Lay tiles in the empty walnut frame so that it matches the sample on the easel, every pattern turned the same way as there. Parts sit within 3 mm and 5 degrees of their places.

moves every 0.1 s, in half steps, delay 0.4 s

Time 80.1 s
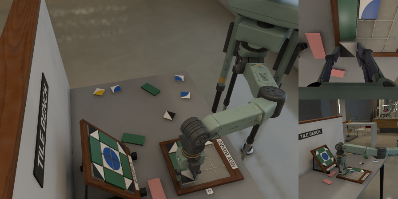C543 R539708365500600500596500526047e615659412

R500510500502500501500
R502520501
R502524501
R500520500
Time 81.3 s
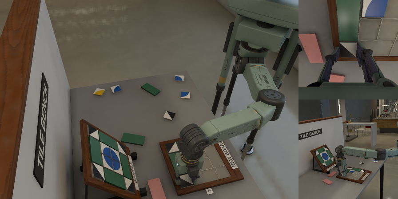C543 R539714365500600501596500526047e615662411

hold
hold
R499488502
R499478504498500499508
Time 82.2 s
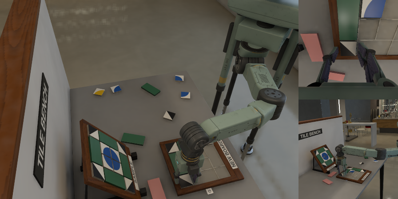C543 R539710366499600499596501529062e617660412

R507484581479482522500e581486512
R505486582482482526500e568494512
R500488583486478527500
R494490583493476525500
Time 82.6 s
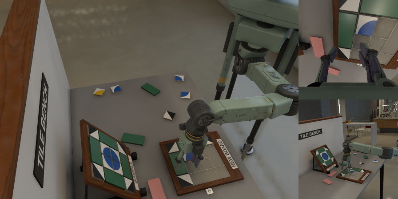C543 R541704380488598483589518541064e635655413

R486492580501474522500
R474494578510472519500
R462496569515472516500
R447496560516472514500
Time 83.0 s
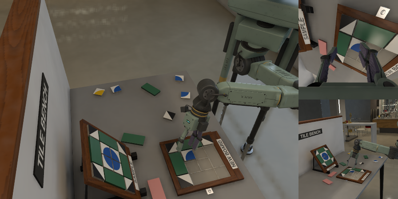C543 R541702398474592469576539551064e647652415

R435498545517472512500
R425500531520472509500
R421502519523474502500
R418504509524476494500
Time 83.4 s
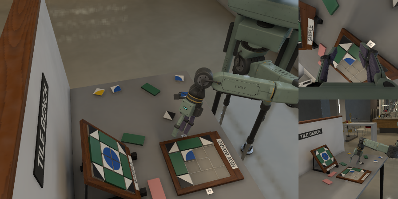C543 R533700414469590471558542570064e641651415

R418504503524478487500
R418504498523482483500
R417508494522482480500
R416512491519480477500
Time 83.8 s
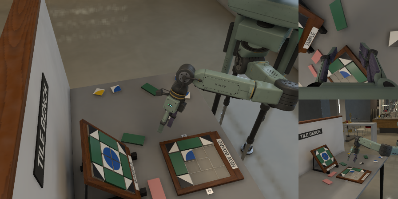C543 R516701418473594480541530586064e620651413

R419512488516480478500
R435514492512482485500
R458520493505484491500
R479522494501490496500
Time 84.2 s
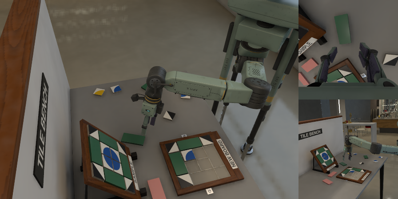C543 R497702417491599494530508595064e593653419

R495520496
R501512498
R501506498
hold
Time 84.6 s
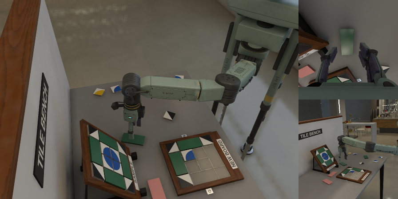C543 R487706416500600501519499598064e576657428

R500502500
hold
hold
R498520499501502498493
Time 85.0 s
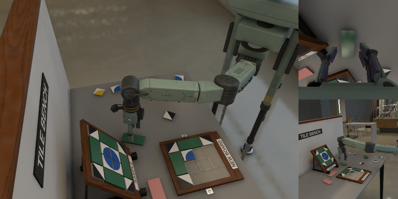C543 R487708416499600500519500598064e576657427

R494538498
R494538498
R498528499
R500516500
R501508498500500500485
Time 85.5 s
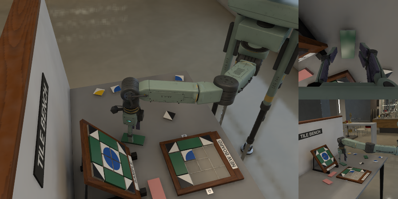C543 R486713416500600501520499598058e575659427

R500504500
hold
R500502500
hold
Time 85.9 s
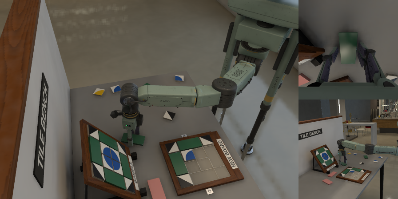C543 R486717416500600501520499598053e575662427

R500502500500500500492
hold
R500500500
R500492500
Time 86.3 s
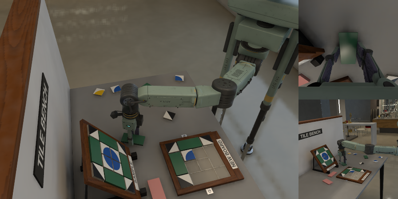C543 R486717416500600501520499598048e575662427

R502482501499498502500
R509460499495494507500
R520444492492488512500
R546436485489488519500
R572436477484492526500e624464451
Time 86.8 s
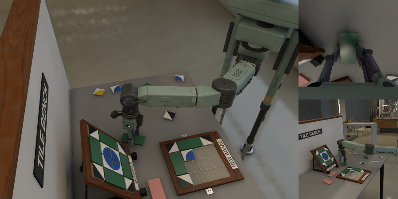C543 R486716416500600501520499598048e576661426

R589444470479496529500
R595458466478496526500
R599470461479490522500
R601478455484484520500
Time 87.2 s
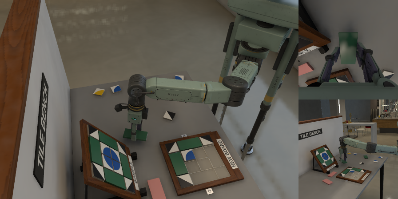C543 R493704413488599492512510599048e595653419

R597486450493476513500
R595490443503470503500
R591496435512474491500
R589502430518482481500
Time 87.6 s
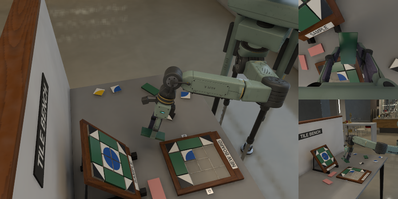C543 R514695406471592475502527596048e626648414

R583510428524488475500
R578516426527494473500
R572526424528494476500
R567536426526492480500
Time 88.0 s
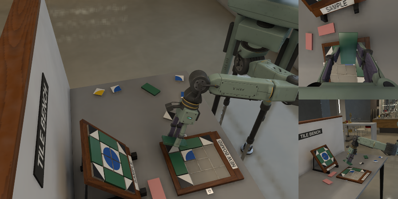C543 R535694392476593473484524596048e640647416

R549542447520488486500
R529544468513486492500
R512538485506490496500
R503526497
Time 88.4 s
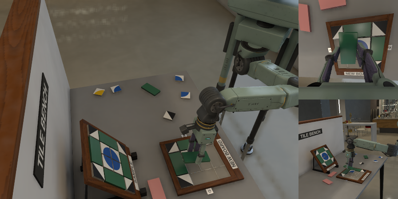C543 R552698376494600492481507598048e638651414

R500514500
hold
hold
hold
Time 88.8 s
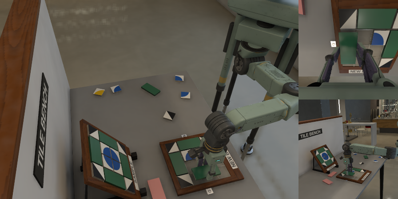C543 R558707370500600500473500596048e637655413

R500500500
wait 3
R497508501
R495518502500502500500
R495524502
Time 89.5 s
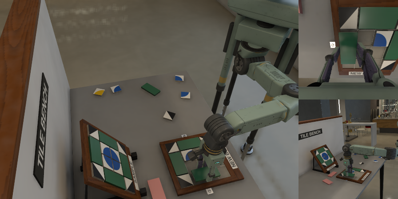C543 R558708370500600500474500596048e637655413

R500522500
R503514499
R501508496
hold
hold
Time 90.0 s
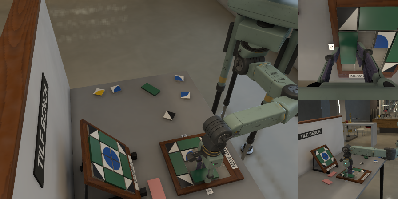C543 R557712370500600500474500597048e637658412

R500500500500500500510
R500500500500500500507
hold
hold
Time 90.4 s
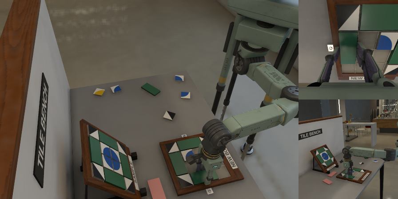C543 R557714369500600500474500597048e637658412

hold
hold
R500490500
R497478501500500500508
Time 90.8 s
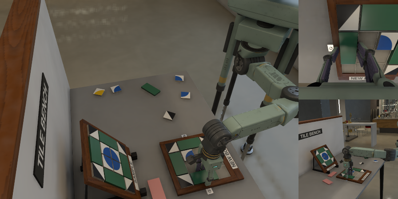C543 R557714369500600500474500597055e637658412

R488470517495500502500
R473466535489500507500
R457468555481500512500e519484507
R443474571477500517500
R436482579476500521500
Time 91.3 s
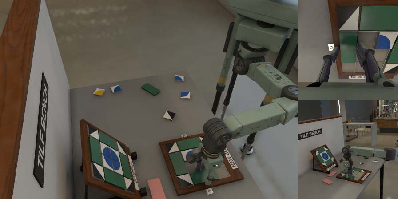C543 R557711370500600500474500597056e637656413

R435484581477500524500
R434486583480500527500
R435490581485500524500
R435492581493500521500
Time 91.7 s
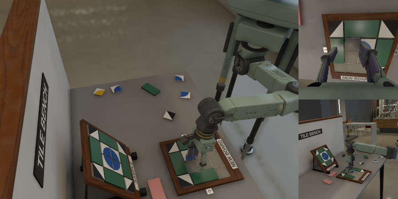C543 R546704383489598484473512596063e640652414

R434492583501498515500
R436494585507498511500
R435494587511498510500
R436496585512496508500
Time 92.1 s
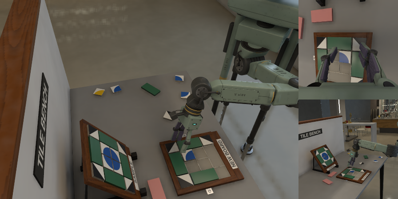C543 R532702401472591470470521593063e638649415

R436496585512496508500
R435498587512496508500
R436498583510496508500
R436498583511496506500
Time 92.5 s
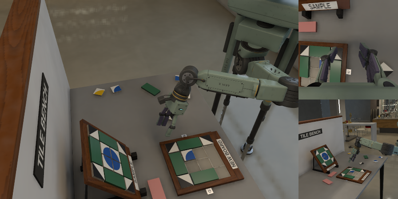C543 R518700420465590474466513593063e625648414

R436498585513496507500
R436500585513496507500e424510517
R436500583511496506500e422512521
R436502585512496502500
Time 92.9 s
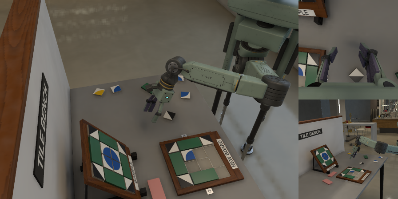C543 R503700439461590480463504593063e608647416

R437504586512496496500
R440504585513498488500
R437504586512500479500
R438506584511502470500
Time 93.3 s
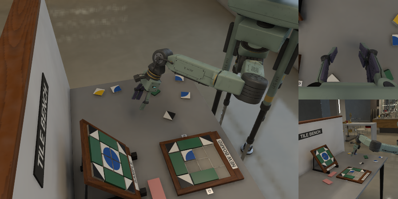C543 R489700458458590487459494591063e590649422

R440506585510502467500
R441508583507500469500
R441512583504500470500
R453518566502500477500
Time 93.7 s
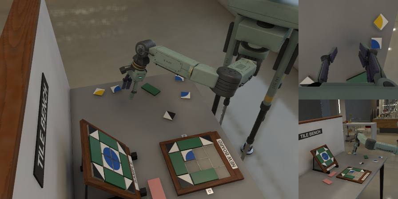C543 R475701477471596495457491590063e567650437

R468520548499500485500
R482522521
R494520506
R499514497
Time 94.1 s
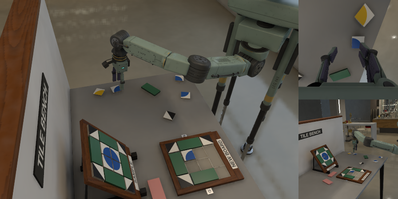C543 R462703495496600501456497590063e546654463

hold
hold
hold
R497520497500500500494
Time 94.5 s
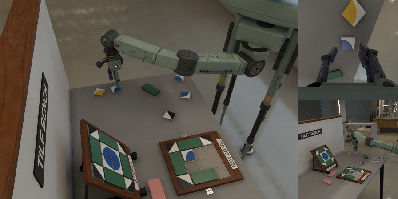C543 R459707500500600500456500590063e543657469

R495540496
R496542499
R498528499
R500516500
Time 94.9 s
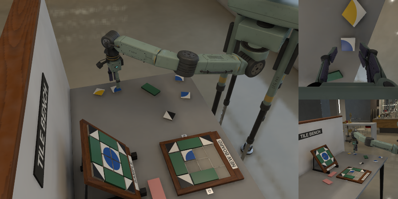C543 R459709499500600500456500590062e543658469

R500508500500502500485
R500504500
hold
R500502500
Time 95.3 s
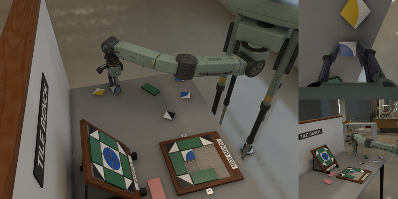C543 R458716499500600500456500590057e543661468

hold
R500502500500500500493
hold
R500500500500500500504
